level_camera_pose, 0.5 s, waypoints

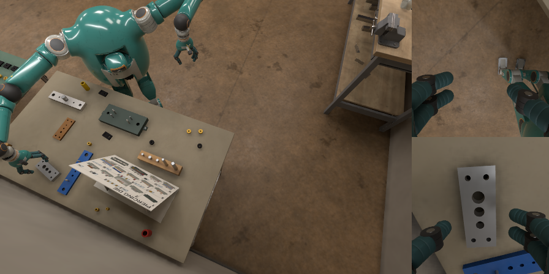R -901 1048 308, 1 100 0, 60 0 80, 66, tips 0 -43 146, 12 41 147, -12 41 147. L -129 910 870, 0 100 -1, -92 -1 -38, 61, tips 0 40 145, 12 -39 146, -12 -39 146. Base. Camera 1983, -2 92 40, 100 2 0
R275762327501600500560500580066t500500500i500500500m500500500 L468728467500600499408499462061t500500500i500500500m500500500 B500500500

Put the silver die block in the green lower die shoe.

R275778326500600500560500580066 L468728467500600499408499462062t500501500
